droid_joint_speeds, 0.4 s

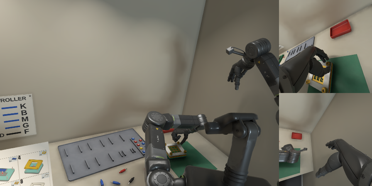R joints 148 8 -78 42 -94 106 -145, 545 -86 1293, 0 0 -100, 100 -1 0, 96, tips 15 -12 123, 21 106 124, 4 106 125, -13 107 122, -28 104 102. L joints 112 12 -103 76 70 -101 119, 614 102 855, 0 1 -100, -52 -85 -1, 22, tips 14 -29 124, 24 -65 125, 6 -65 125, -10 -40 66, -22 -39 59. Torso joints 163. Base. Camera -459 280 1599, 92 8 -39, 14 -99 10

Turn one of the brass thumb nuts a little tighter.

[0.00, 0.00, 0.00, 0.00, 0.00, 0.00, 0.00, 0.00, 0.000, 0.000, 0.000, 0.000, 0.000, 0.000, 0.000, 0.000, 0.000, 0.000, 0.000, 0.000, 0.000, 0.000, 0.000, -0.01, 0.00, -0.01, 0.02, -0.03, 0.01, 0.03, 0.79, 0.001, -0.002, 0.000, 0.000, 0.004, 0.000, 0.000, 0.000, 0.000, 0.000, 0.000, 0.000, 0.000, 0.000, 0.000, 0.000, 0.000, 0.000, 0.000]
